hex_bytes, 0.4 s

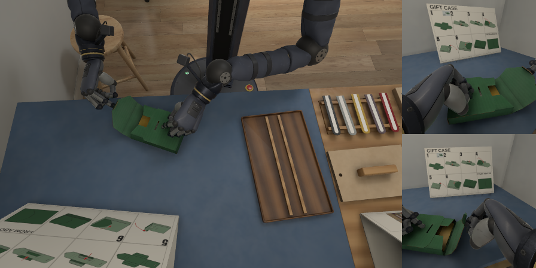R -245 630 331, 50 74 -45, -47 -20 -86, 0, tips 21 44 80, 17 47 124, 6 44 74, -10 40 66, -22 38 59. L -99 661 281, -65 76 -6, 16 21 96, 0, tips 21 -44 80, 17 -47 124, 6 -43 74, -10 -40 66, -22 -39 60. Base. Camera 1501, 1 93 36, 100 -1 0

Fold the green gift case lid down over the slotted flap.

ABB7AA953800800800FFF8008008007F980D7FC800800800800800800800800800800800800800800800FFF800800800800800800800800800800800800800800800800800800
